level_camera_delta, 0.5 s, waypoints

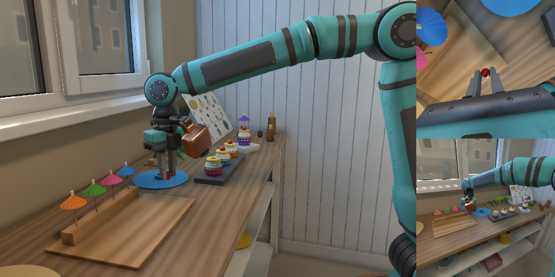R -114 276 787, 0 100 -1, 73 0 69, 20. Camera 373, 0 23 97, 100 2 0

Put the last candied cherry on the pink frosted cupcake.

R613473670500538500499
